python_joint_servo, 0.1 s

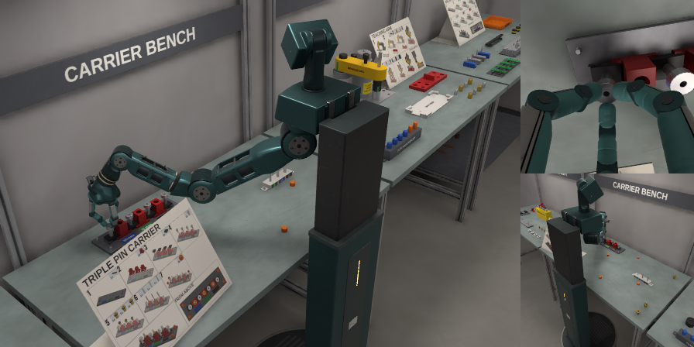R joints -43 54 67 8 -81 169, 515 426 86, 0 1 -100, -57 -82 -1, 13, tips 0 -15 153, 13 7 153, -13 8 152. Torso joints 630. Base. Camera -882 1165 1174, 59 -62 -52, -73 -69 -1
arm.servo_j([-0.748, 0.943, 1.161, 0.144, -1.415, 2.956])
arm.gripper.move(0.013)
arm.move_thumb(0.000, -0.015, 0.153)
arm.move_index(0.013, 0.007, 0.153)
arm.move_middle(-0.013, 0.008, 0.152)
torso.move(0.630)
base.move(0.000, 0.000, 0.000)

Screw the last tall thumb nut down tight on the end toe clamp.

arm.servo_j([-0.717, 0.976, 1.092, 0.327, -1.449, 2.690])
arm.gripper.move(0.019)
arm.move_thumb(0.000, -0.020, 0.153)
arm.move_index(0.017, 0.010, 0.153)
arm.move_middle(-0.017, 0.010, 0.152)
